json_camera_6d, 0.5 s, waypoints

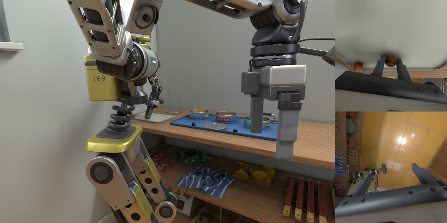R 175 45 343, 4 98 20, -10 21 -97, 110. L -141 34 1384, -32 95 -2, 51 15 -85, 31. Base. Camera 332, -4 -98 -20
{"right": {"position": [0.175, 0.045, 0.343], "rotation": [0.994, -0.016, -0.105, -0.099, 0.206, -0.974], "gripper": 0.110}, "left": {"position": [-0.141, 0.034, 1.384], "rotation": [0.798, 0.280, 0.534, 0.511, 0.155, -0.845], "gripper": 0.031}, "base": [0.000, 0.000, 0.000]}

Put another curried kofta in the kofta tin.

{"right": {"position": [0.175, 0.045, 0.343], "rotation": [0.994, -0.016, -0.105, -0.099, 0.206, -0.974], "gripper": 0.110}, "left": {"position": [-0.097, -0.009, 1.363], "rotation": [0.831, 0.249, 0.498, 0.474, 0.150, -0.867], "gripper": 0.027}, "base": [0.000, 0.000, 0.000]}
